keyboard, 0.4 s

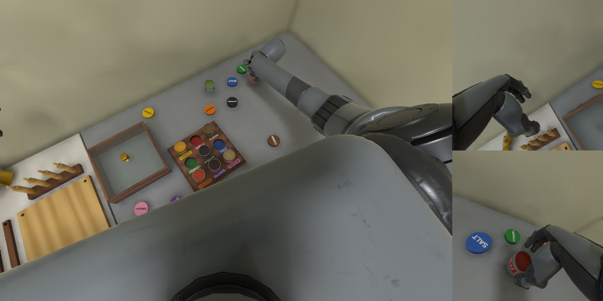R 135 689 658, 0 100 -1, -10 1 100, 60, tips 17 8 124, 27 85 125, 6 85 125, -13 40 67. L -533 380 221, 1 100 1, 56 1 -83, 53, tips 17 -12 124, 27 -81 125, 6 -81 125, -13 -41 66. Base. Head -23 69. Camera 749, 0 93 36, 100 0 0

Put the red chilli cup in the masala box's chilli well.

R> f14 x13 thumb 0 4 0 index 0 -6 0 middle 0 -6 0 L> x1
